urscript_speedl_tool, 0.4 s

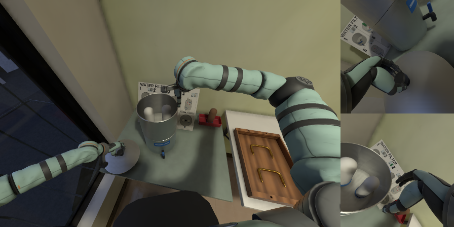R 38 335 404, 0 100 1, -8 -1 100, 63, tips 12 1 104, 17 77 105, 4 77 105. L -292 652 293, 0 100 0, -51 0 -86, 27, tips 12 -21 104, 20 -60 105, 2 -60 105. Base. Camera 728, 1 73 68, 100 -1 0

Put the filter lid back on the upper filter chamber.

speedl(in_tool([-0.179, -0.094, -0.017, 0.01, 0.01, -0.16]), a=5) # right
rq_move(56) # right
set_thumb([0.000, 0.000, 0.000]) # right
set_index([0.000, 0.000, 0.000]) # right
set_middle([0.000, 0.000, 0.000]) # right
speedl(in_tool([0.003, -0.001, -0.203, 0.00, 0.00, -0.22]), a=5) # left
rq_move(215) # left
set_thumb([0.000, -0.002, -0.001]) # left
set_index([-0.001, 0.002, 0.000]) # left
set_middle([0.000, 0.002, -0.001]) # left
set_base([0.000, 0.000, 0.000])
